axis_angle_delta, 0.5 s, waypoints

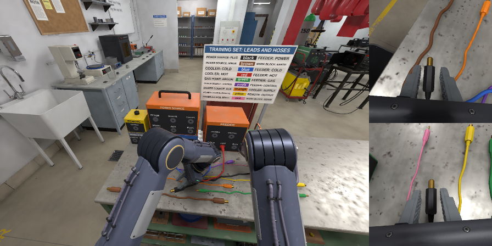R 548 -374 67, 19 -61 -77, -96 -29 0, 29. L 413 68 67, -23 60 -76, 93 36 0, 29. Base. Camera 61 8 690, 80 8 -59, 10 -100 0

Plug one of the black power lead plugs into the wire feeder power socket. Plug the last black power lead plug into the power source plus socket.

right position: 0.2 -0.1 -5.0; rotation: 0.02 0.03 -1.00 4.7
left position: 0.0 0.0 -5.0; rotation: -0.67 -0.05 0.74 0.7
